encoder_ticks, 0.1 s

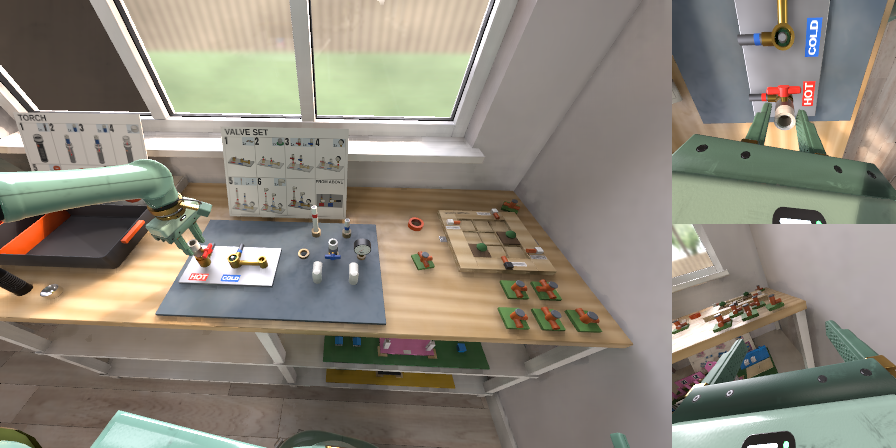R joints -47 62 -20 91 -77 -83 12, 237 -531 30, 98 -20 -7, -20 -98 -3, 110. L joints 99 66 -116 86 115 -78 124, 473 459 105, 0 0 -100, -99 12 0, 35. Torso joints 337. Camera 146 14 595, 69 12 -71, 18 -98 0
1513,2751,1823,3079,1176,1103,2181,110,3173,2800,731,3023,3356,1158,3462,35,337

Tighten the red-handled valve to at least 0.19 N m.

1513,2751,1823,3079,1175,1103,2181,110,3172,2799,732,3022,3357,1157,3463,35,337
